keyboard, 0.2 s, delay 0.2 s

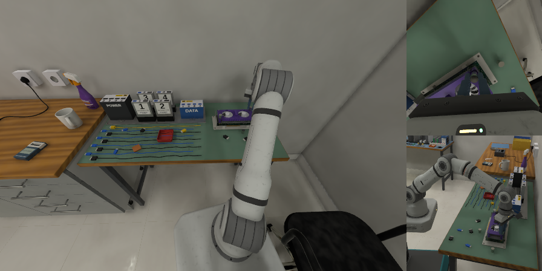R 302 499 721, 0 100 0, 89 0 -45, 17. Camera 590, 0 72 69, 100 0 0

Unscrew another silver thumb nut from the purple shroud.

> e8 z15
